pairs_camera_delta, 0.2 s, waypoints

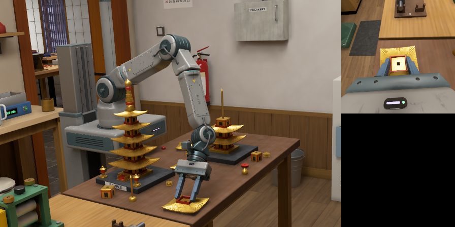R 48 270 1500, -29 85 -44, -88 -5 48, 45. Base. Camera 631, -6 -97 -22

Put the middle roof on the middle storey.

position x=+0 y=-14 z=-1 rotation rx=+0.0 ry=-0.1 rz=-0.1 grip=-10 | base forward=+0 left=+0 turn_left=+0.0
